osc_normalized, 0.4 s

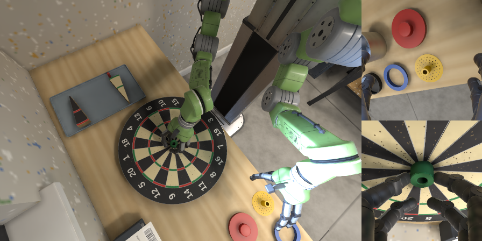R 497 86 66, 43 7 -90, -17 99 0, 27, tips 18 -20 147, 18 22 147, -18 14 144, -18 -14 145. L 375 429 169, 30 24 -92, -42 -83 -35, 126, tips 18 74 147, 18 -74 147, -18 -74 147, -18 74 147. Base. Camera 600 197 741, -27 -24 -93, -78 62 7

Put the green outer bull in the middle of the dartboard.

[0.001, -0.001, -0.015, 0.000, 0.000, 0.000, 0.60, 0.000, -0.033, 0.009, 0.000, 0.044, 0.013, 0.000, 0.000, 0.000, 0.000, 0.000, 0.000, 0.000, 0.000, 0.000, 0.000, 0.000, 0.000, -1.00, 0.000, 0.000, 0.000, 0.000, 0.000, 0.000, 0.000, 0.000, 0.000, 0.000, 0.000, 0.000, 0.000, 0.000, 0.000]
